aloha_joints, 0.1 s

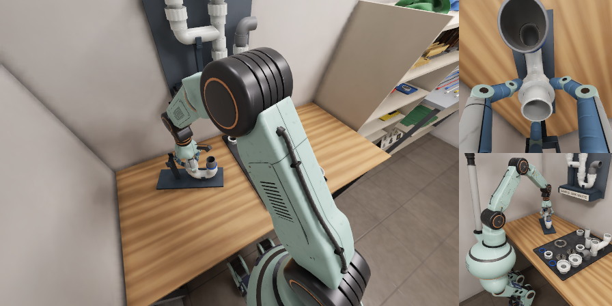R joints -15 29 96 -3 47 -101, 485 131 122, -1 0 -100, -46 89 0, 51, tips 0 -31 145, 29 17 146, -30 18 146. Torso joints 246. Base. Camera 41 174 708, 56 -30 -77, -47 -88 0
[-0.256, 0.500, 1.670, -0.056, 0.824, -1.763, 0.36, 0.000, -0.031, 0.145, 0.029, 0.017, 0.146, -0.030, 0.018, 0.146, 0.246, 0.000, 0.000, 0.000]

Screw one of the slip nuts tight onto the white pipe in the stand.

[-0.258, 0.505, 1.672, -0.051, 0.816, -1.241, 0.25, 0.000, 0.001, 0.129, -0.014, -0.006, 0.117, 0.013, -0.005, 0.118, 0.246, 0.000, 0.000, 0.000]
